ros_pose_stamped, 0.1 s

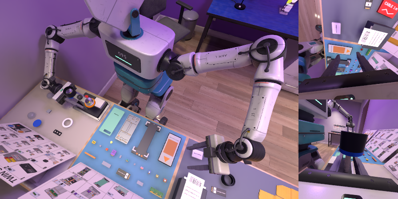R 380 -123 86, -15 99 -8, 99 15 0, 40. L 306 488 148, 21 -37 -91, 86 51 0, 68. Base. Camera 495 387 826, -41 -27 -87, -58 81 2
right_pose: {position: {x: 0.3800, y: -0.1231, z: 0.0861}, orientation: {x: -0.479, y: -0.558, z: -0.442, w: 0.514}}
right_gripper: {position: 0.0399}
left_pose: {position: {x: 0.3056, y: 0.4881, z: 0.1476}, orientation: {x: 0.484, y: 0.848, z: -0.109, w: 0.188}}
left_gripper: {position: 0.0675}
base: {forward: 0.0000, left: 0.0000, turn_left: 0.000}

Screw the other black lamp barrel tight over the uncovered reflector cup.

right_pose: {position: {x: 0.3791, y: -0.1204, z: 0.0851}, orientation: {x: -0.479, y: -0.558, z: -0.441, w: 0.514}}
right_gripper: {position: 0.0159}
left_pose: {position: {x: 0.2927, y: 0.5418, z: 0.1402}, orientation: {x: 0.471, y: 0.869, z: -0.073, w: 0.133}}
